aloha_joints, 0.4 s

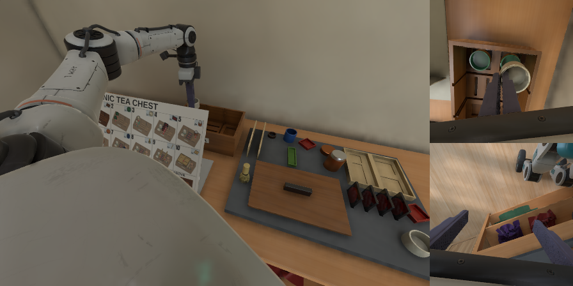R joints 13 99 25 131 -56 111 -131, 250 -351 302, 0 0 -100, 0 100 0, 128. L joints 105 66 -113 53 100 -86 -60, 473 613 137, 0 0 -100, 71 71 0, 5. Torso joints 359. Base. Head 49 44. Camera 124 62 532, 47 54 -69, 75 -66 0
[1.829, 1.159, -1.968, 0.925, 1.751, -1.504, -1.045, 0.04, 0.233, 1.729, 0.429, 2.288, -0.985, 1.937, -2.295, 1.00, 0.359, 0.000, 0.000, 0.000, 0.855, 0.766]

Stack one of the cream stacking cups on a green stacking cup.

[1.693, 1.151, -1.952, 0.912, 1.779, -1.388, -1.053, 0.00, 0.234, 1.727, 0.428, 2.288, -0.986, 1.939, -2.294, 1.00, 0.359, 0.000, 0.000, 0.000, 0.855, 0.767]
